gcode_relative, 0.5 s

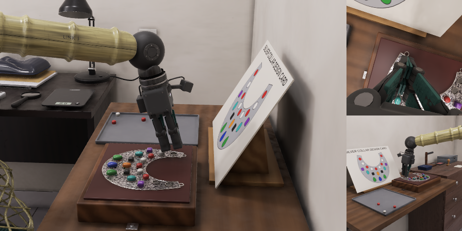R 887 -292 927, 25 4 -97, 17 -99 0, 0. Base. Camera 1123 -1292 1380, -21 91 -35, 97 23 1

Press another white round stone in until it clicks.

G91 G1 X-0.1 Y0.1 Z-7.2
